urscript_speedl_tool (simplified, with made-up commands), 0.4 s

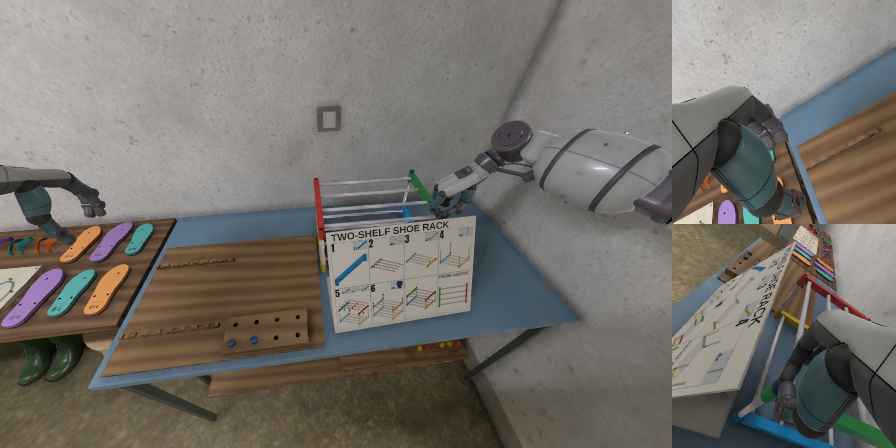R 333 474 539, 0 100 0, -100 0 -4, 0, tips 24 48 133, 28 64 135, 9 54 87. L -570 354 378, 3 100 -2, 13 -3 -99, 70, tips 21 -13 153, 30 -103 154, 6 -103 155. Base. Head -7 43. Camera 689, 0 69 73, 100 0 0

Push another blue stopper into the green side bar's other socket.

right: speedl(in_tool([0.000, -0.001, 0.028, 0.00, 0.00, 0.00]), a=5)
right: rq_move(255)
right: set_thumb([0.005, 0.032, -0.018])
right: set_index([0.007, -0.026, -0.017])
right: set_middle([0.000, 0.000, -0.003])
left: speedl(in_tool([0.000, 0.000, 0.000, 0.00, 0.00, 0.00]), a=5)
left: rq_move(105)
left: set_thumb([0.000, 0.000, 0.000])
left: set_index([0.000, 0.000, 0.000])
left: set_middle([0.000, 0.000, 0.000])
set_base([0.000, 0.000, 0.000])
set_head([0.00, 0.00])
